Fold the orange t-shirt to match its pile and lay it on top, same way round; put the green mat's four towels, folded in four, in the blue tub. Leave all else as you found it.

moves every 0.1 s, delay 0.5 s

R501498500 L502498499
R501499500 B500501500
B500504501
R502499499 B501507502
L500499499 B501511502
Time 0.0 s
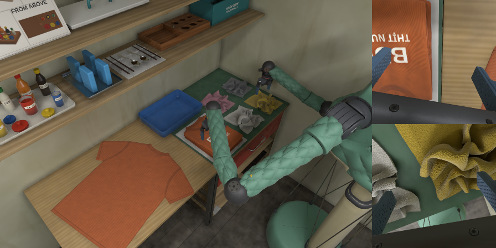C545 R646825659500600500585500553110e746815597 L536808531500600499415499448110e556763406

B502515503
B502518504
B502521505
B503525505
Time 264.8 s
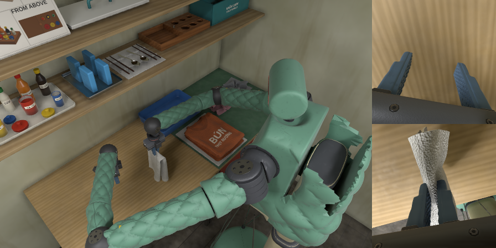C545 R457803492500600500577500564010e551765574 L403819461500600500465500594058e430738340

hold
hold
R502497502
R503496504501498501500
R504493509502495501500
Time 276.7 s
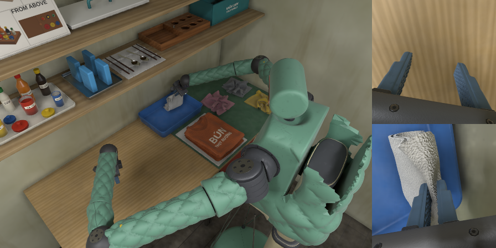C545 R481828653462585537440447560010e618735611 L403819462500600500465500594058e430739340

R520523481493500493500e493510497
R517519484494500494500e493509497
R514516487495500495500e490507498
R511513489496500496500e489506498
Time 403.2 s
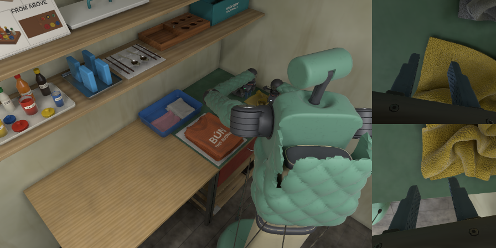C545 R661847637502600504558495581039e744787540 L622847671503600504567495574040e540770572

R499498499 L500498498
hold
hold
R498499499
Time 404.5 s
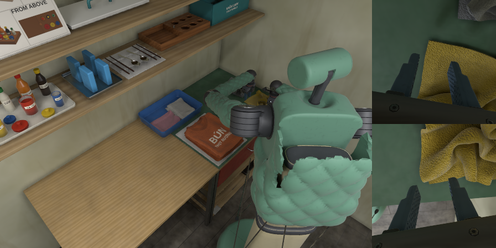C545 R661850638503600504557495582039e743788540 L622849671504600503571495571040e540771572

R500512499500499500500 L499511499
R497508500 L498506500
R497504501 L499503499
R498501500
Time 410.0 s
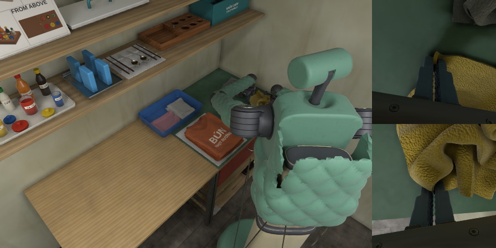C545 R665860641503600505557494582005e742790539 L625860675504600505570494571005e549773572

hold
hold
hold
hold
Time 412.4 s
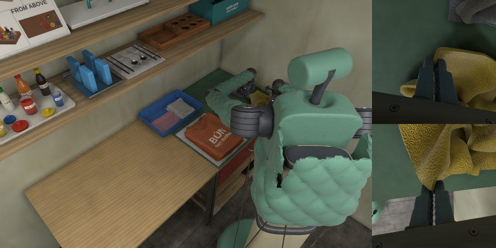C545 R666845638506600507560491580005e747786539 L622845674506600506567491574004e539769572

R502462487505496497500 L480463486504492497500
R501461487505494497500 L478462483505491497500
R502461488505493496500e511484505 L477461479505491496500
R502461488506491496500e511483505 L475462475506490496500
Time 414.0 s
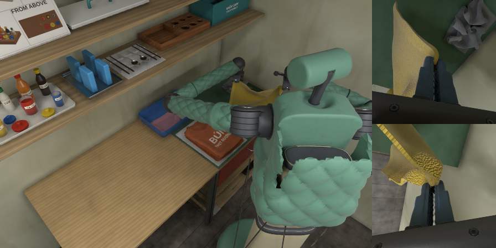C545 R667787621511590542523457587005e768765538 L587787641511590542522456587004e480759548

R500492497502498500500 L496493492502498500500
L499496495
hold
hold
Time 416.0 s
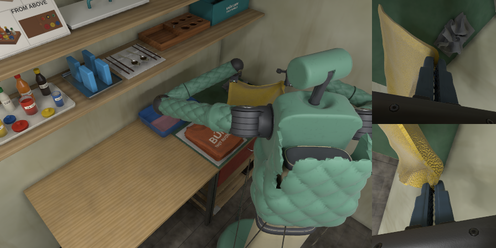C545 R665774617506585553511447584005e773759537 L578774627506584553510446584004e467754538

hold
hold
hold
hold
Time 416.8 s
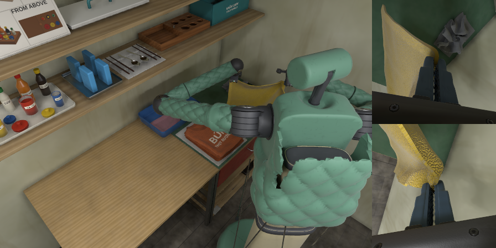C545 R665774617506585553511447584005e773759537 L578774627506584553510446584004e467754538

hold
hold
hold
hold
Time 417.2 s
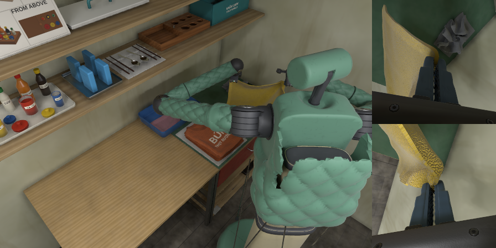C545 R665774617506585553511447584005e773759537 L578774627506584553510446584004e467754538

hold
hold
hold
hold
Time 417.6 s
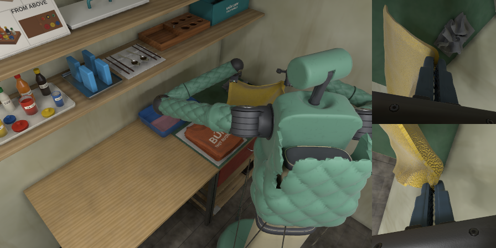C545 R665774617506585553511447584005e773759537 L578774627506584553510446584004e467754538

hold
hold
hold
hold
hold
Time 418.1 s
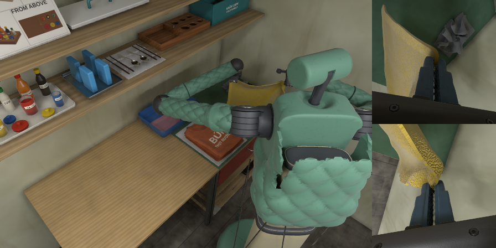C545 R665774617506585553511447584005e773759537 L578774627506584553510446584004e467754538

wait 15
R501496498501499500500 L499497498
R502492496 L497494497
R502489494501500500500 L495490495
R502488493502500500500 L494488494501500500500
R503488493 L493487493502500500500
R503488493501500500500 L492487494
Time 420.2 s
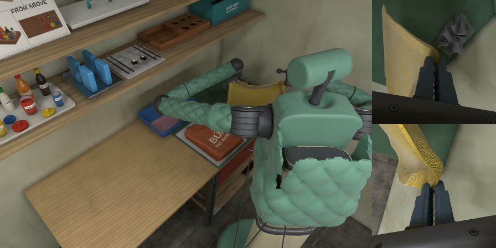C545 R665774617506585553510447584005e773759537 L578774627506584553510446584004e467754538

R503489494501500500500 L494489495501499500500
R503492495 L496492496501499500500
L499495498501500500500
L500497499
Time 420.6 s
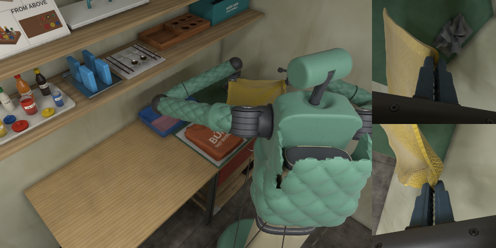C545 R666770614506584555510445583005e774757537 L575770625507584554510445583004e464751536

R501498499
hold
hold
R500498499501500500500
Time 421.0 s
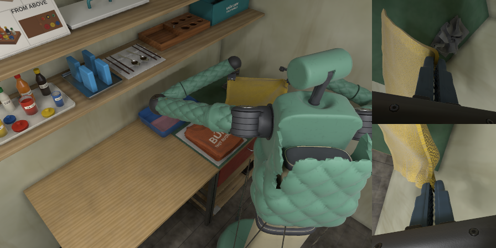C545 R667767613506583555510444582005e775756536 L573767624506583555510444583004e462750534

B500501505
B499502515
B499504525
B498506534
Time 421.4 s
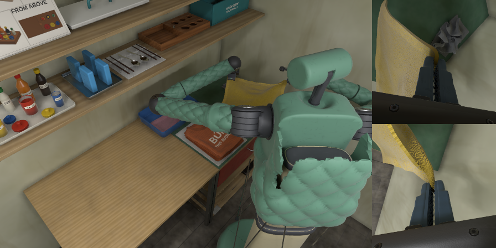C545 R667767613506583555510444583005e775756537 L573767624506583555510444583004e462750534

R498498498 B498507544
B497508552
B497510559
B496511566
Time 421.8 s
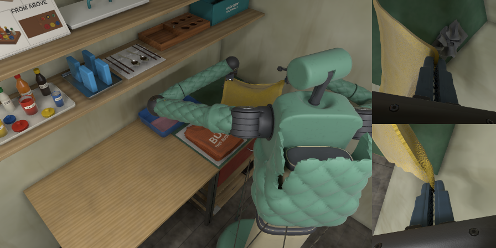C545 R659767614503583556506444582005e770756543 L565767622504583555506444583004e457750527

B496512573
B496513577
B495513579
B495513582
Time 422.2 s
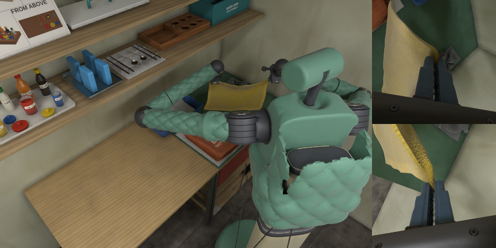C545 R633767616497583556496444583005e755756557 L538767612497583556496444583004e446750508

B495513583
B495513582
B495513579
B496513576
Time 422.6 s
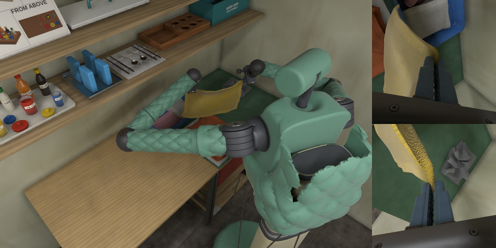C545 R588767613485583554478444580004e722756580 L497767588485583554478444580004e429750468

B496511569
B496510565
B497510558
B498508550
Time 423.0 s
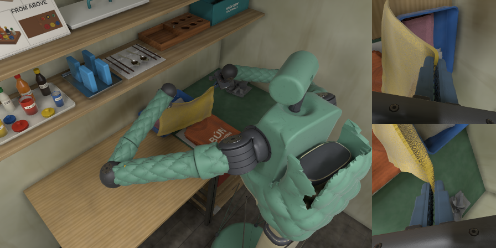C545 R535767594471583548457444571004e667756600 L454767545471583548457444571004e421750406

B498506541
B498505531
B499504521
B500502511
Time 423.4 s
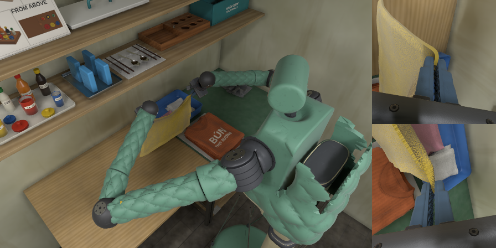C545 R501767572462583541445444561004e631756604 L431767509463583541444444562004e426750367

hold
hold
hold
hold
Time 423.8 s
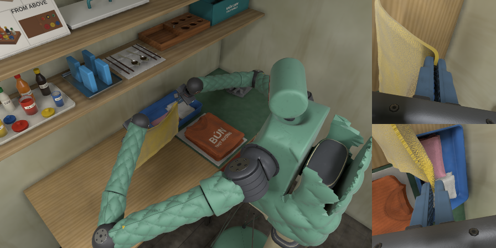C545 R486767559458583538439444556004e612756604 L422767489459583538439444556004e431750347

R501498498
hold
hold
hold
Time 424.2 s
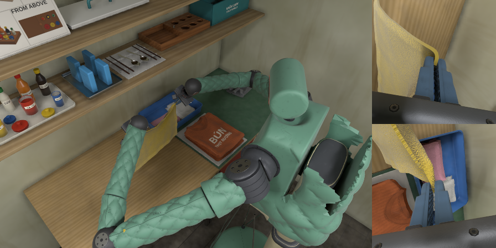C545 R485767559458583537438444555004e610756604 L422767488458583537438444555004e432750346

hold
hold
hold
hold
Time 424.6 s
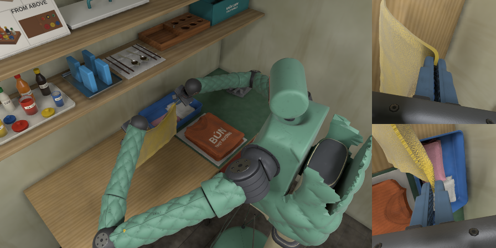C545 R485767558458583537438444555004e610756604 L422767488458583537438444555004e432750346

R500501497 L499500498500500500500
R498504494500501499500 L496504495
R495508490499502498500 L492509491499501499500
R492512485498502498500 L488515488498502498500
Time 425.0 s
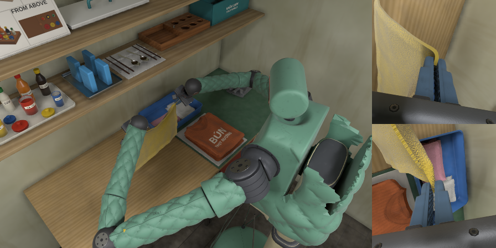C545 R485767559458583537438444555004e610756604 L422767488458583537438444555004e432750346

R490518480498502498500 L484521484498502497500
R489523477497502497500 L482526481498502497500
R492527477497502496500 L486531481497502497500
R497530480496502496500 L492535483496502496500
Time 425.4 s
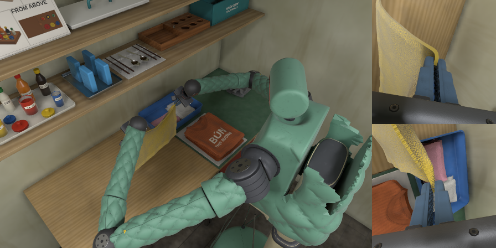C545 R484768557459583537438445556004e608757603 L420768487459583537438445556004e432750344

R505532486496501496500 L502534487496501496500
R512534490495500496500 L509535489495500496500
R517534490495500496500 L515533487495500495500
R519533486495500496500 L517532485495500495500
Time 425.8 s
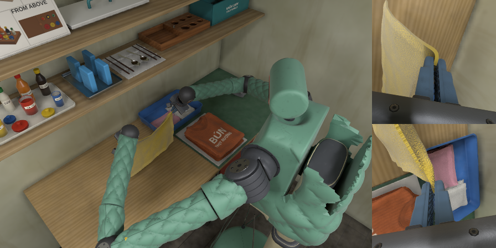C545 R479779547465587535438450561004e598764597 L412781479464587535438450561004e435750335

R520531482496500495500 L519531481495500495500
R521530480496500495500 L521531479495500495500
R524530478495500495500 L523529477495500495500
R526528478495500495500 L525528477495500495500
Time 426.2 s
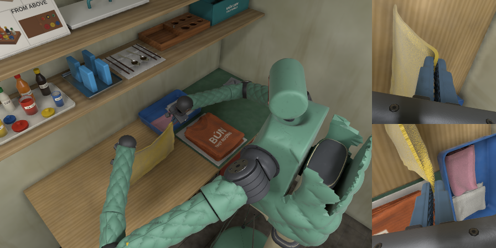C545 R482794542470591529436458564004e601772594 L414797473470591529436458564004e438753331

R527526477495500495500 L526526477495500494500
R526524478494500495500 L526523478494500494500
R524523478494500494500e507511493 L525522478494500494500
R523521479494500494500 L523520479494500494500
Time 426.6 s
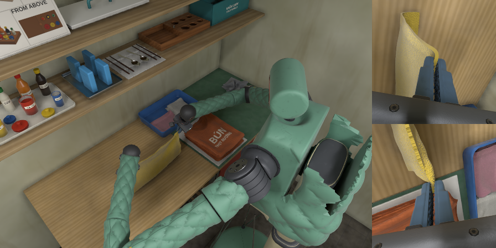C545 R491808533477595523433467567004e605779591 L422810464477595523433467567004e442755326

R520517481494500494495 L520517481494500494500
R519515483494500494500 L518515483494500494500
R515510487496500495500 L515510487495500496500
R512508490497500496500 L512507490496500497500
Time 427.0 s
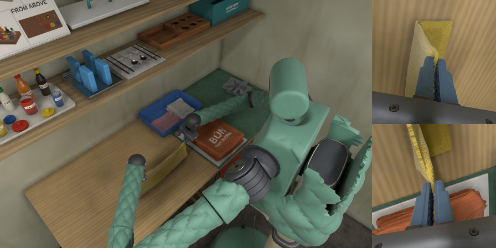C545 R501819523485598515431479569004e611785588 L433822454485598515431478569004e445756320

R508504494497500498500 L509504494497500497500
R505502497498500499500 L506502497e497500504
L503500499499500499500
R502499499
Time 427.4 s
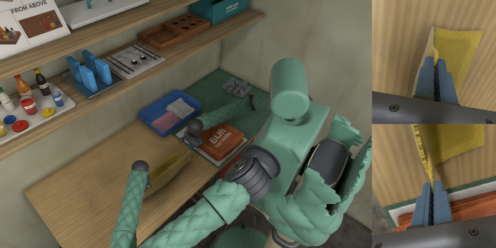C545 R508826516493599508430490570002e613789585 L440829447492599508430489570004e446756318

hold
hold
L502498500
hold
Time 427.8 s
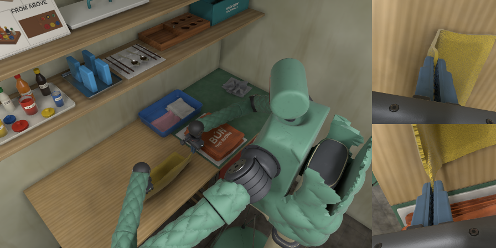C545 R510827514495600505430493571002e614790584 L442830445495600505429493570004e446756318

hold
R501499501
hold
R501499500
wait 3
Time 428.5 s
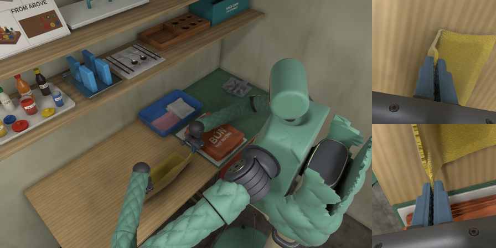C545 R510827514495600505430493571002e614790584 L442830445495600505429493570004e446756318

hold
R500499502499500499500 L500498501499500499500
R498499504498500498500 L498498502498500498500
R494499507496499496500 L495499505496500496500
R491500510495499494500 L492500508494499494500
R487501514493499492500 L488501510492499492500
R485502516491499491500 L486502512491499491500
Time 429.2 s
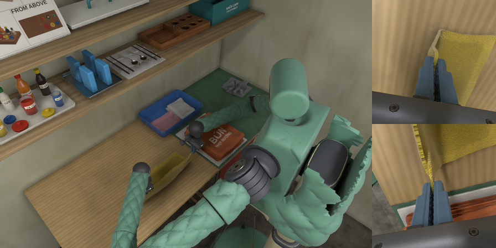C545 R510827514495600505430493571002e614790584 L442830445495600505429493570004e446756318

R484504517490499490500 L485503513491499490500
R484505517490499489500 L485504513490499490500
R484510518490499489500e475487504 L485507513490499490500
R484514519490499489500e473484505 L485513513489499489500
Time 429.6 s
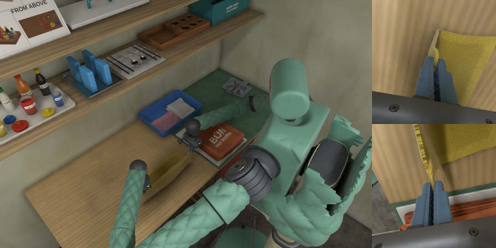C545 R507828517502600499429503570002e611789585 L439831448503600498429503570004e443758326

R484518518490499489500e474494497 L485517513489499489500
R484522516490498489500e471496494 L486520513490499489500
R484523517491499490500e469491496 L486520512491499490500
R484523517491499491500e469495492 L486521512491499491500
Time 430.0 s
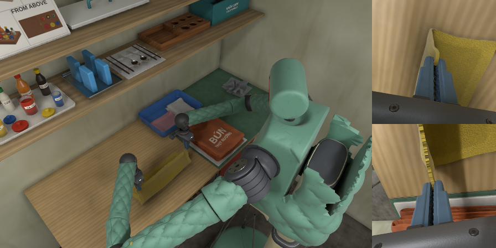C545 R500830524516598486429521567002e606788584 L432832453516598486429521567004e440762336

R486524516492499492500 L488522511492499493500e493504546
R488525514494499493500 L489522510493499494500e493500545
R491522511495499494500e472499488 L490518509494500495500e497503541
R493517508496499495500e472492493 L493515507496500495500e498503537
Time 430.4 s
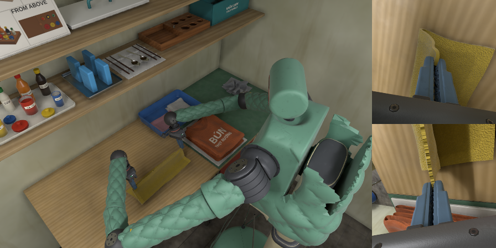C545 R492838532532590472433543561002e596784585 L426840458532590471434543561004e438768353

R495512507497500497500e478494494 L496511504497500497500e497499529
R497507504 L498505502498500498500e497497523
L500501500e499499517
L501499500
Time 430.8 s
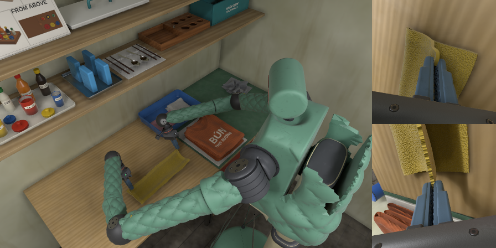C545 R486849539544581461439558554002e585784582 L419850464543581461439558554004e436770369

R502499500500500499500
hold
hold
hold
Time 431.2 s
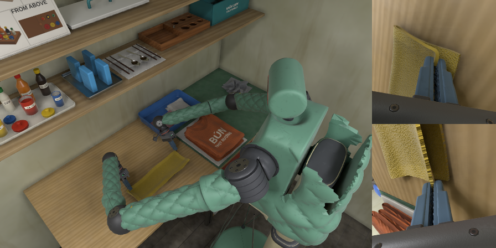C545 R483856542548577458442564550002e579781580 L417856466548577457442564551004e435769378

hold
hold
L501498499
hold
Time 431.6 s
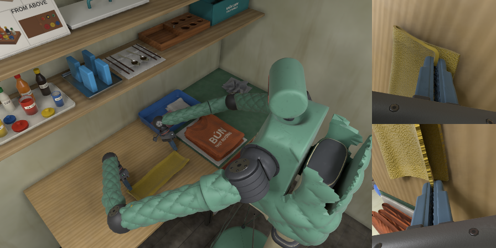C545 R483856541548577458443564551002e579782580 L417856466548577458442564551004e434769378

hold
hold
R505497498500499500512 L504497497500500500511
R508496495500499500526 L507495494500500500525
R507494495 L506494495
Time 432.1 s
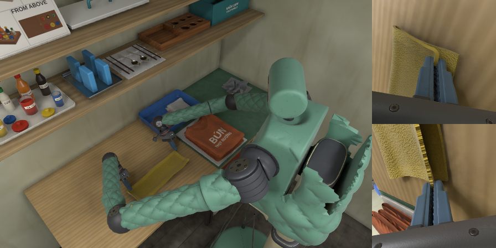C545 R483856542548577458443564551002e579782580 L416856466548577457442564551004e434769378

R504493498500500500516 L504492498500500500523
R498491503 L499491502
R494489506500501500509 L495490506500500500509
R492488507500502500500 L493488508
R493488505502504500500 L492486507501501501500e494489516
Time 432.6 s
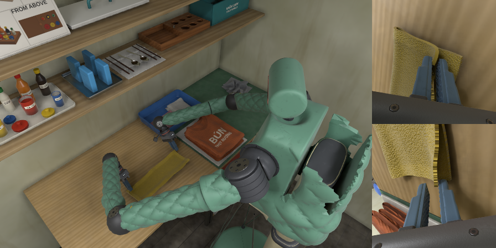C545 R484855541549577458442564550025e580782581 L417855464548577458442564551018e434768376

R495487500505510501500 L493485504503502503500e492484509
R497486494508515501504 L495485501505504504500e492483503
R497487488508517501500 L497487497506504505500
R495488485508517501500 L496487497506504505500
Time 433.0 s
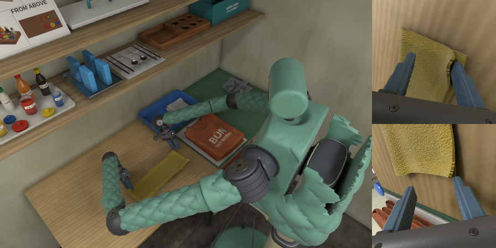C545 R483852541549577458443564551050e580781581 L417852465548577458443564551050e434767376

R493489483509518501500 L495488496506504504500
R492490480509518501504 L495487497505505504496
R492491479508517501500 L495487496505504504500
R492491478508517500500e493501496 L496487497506504504500
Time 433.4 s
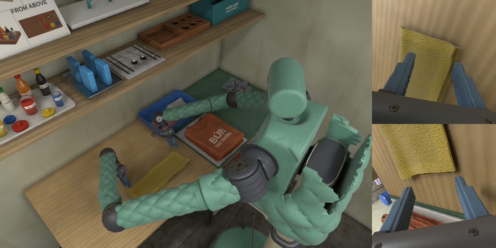C545 R480847542542580457450560562054e581779583 L413847467544580459442560555050e431761376

R492493478509517500500 L496488498506504505500
R491495479509517501503 L497487499506504505500
R492497478508517501500 L498488499506504504500
R491498478508518501500 L497488500505504504500
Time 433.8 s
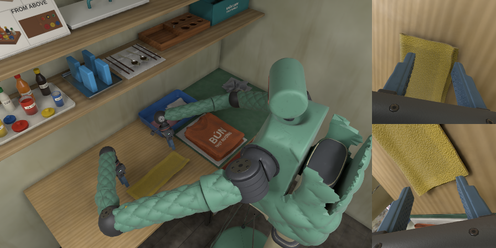C545 R477843534530586459468550581058e584780584 L411843465536586464443551564050e430757370

R490499476509518501500 L498489501505505504500
R489500473509517501504 L498489502506505504500
R489500471509517501500 L498489501506504504500
R489500471509517501500 L497488501506504505500
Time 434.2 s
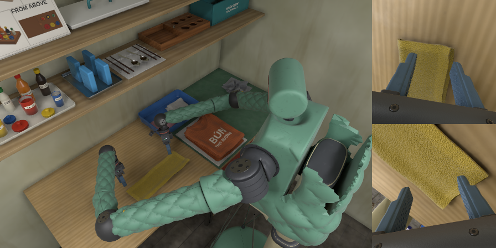C545 R473841525520591464490539592061e583781583 L409838464529591470444541572046e429754363

R489500472509517501500 L498488502505504505500
R489500474509517501503e478505482 L498489502505504504496
R491501477509518501500e479505482 L498489502506504504500
R492501480508518501500e480506482 L498489502506504504500
